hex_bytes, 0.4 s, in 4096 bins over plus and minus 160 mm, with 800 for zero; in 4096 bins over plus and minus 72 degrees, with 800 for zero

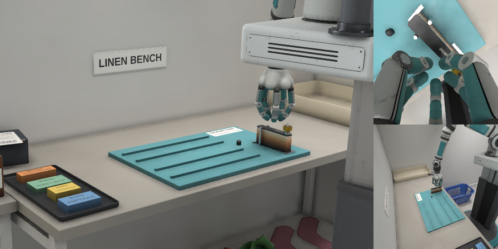R 278 474 1828, 0 100 0, 54 0 -84, 24, tips 0 -20 146, 20 -6 145, 12 17 145, -11 16 146, -19 -6 145. Camera 596, 1 27 96, 100 -3 0

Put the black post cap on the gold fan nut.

6034E69D97FF800849D608007D48218347E982D81F83182D7D583982D7BE7ED82F
